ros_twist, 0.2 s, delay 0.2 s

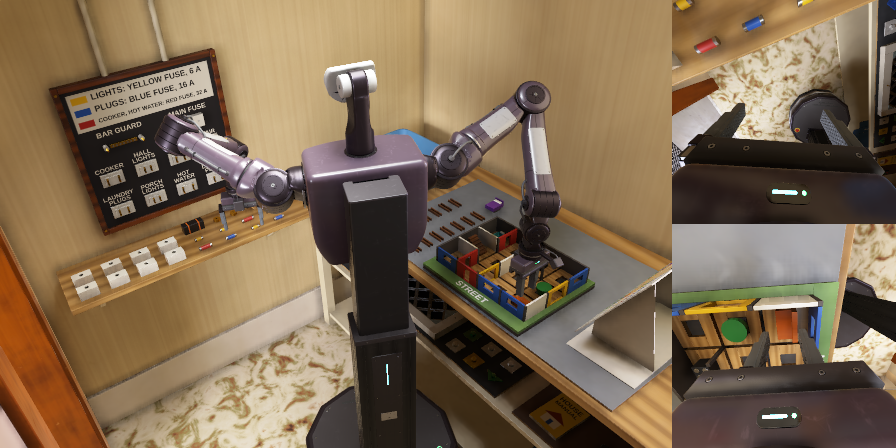R -31 -440 97, 0 0 -100, -44 90 0, 41. L 443 350 151, 0 0 -100, 0 -100 0, 110. Base. Camera -1181 199 1189, 83 -8 -56, -15 -99 -8

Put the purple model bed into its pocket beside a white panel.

right_twist: {linear: {x: 0.068, y: -0.168, z: 0.006}, angular: {x: -0.01, y: 0.00, z: 0.65}}
right_gripper: {position: 0.062}
left_twist: {linear: {x: 0.000, y: 0.000, z: 0.000}, angular: {x: 0.00, y: 0.00, z: 0.00}}
left_gripper: {position: 0.110}
cmd_vel: {linear: {x: 0.000, y: 0.000}, angular: {z: 0.00}}
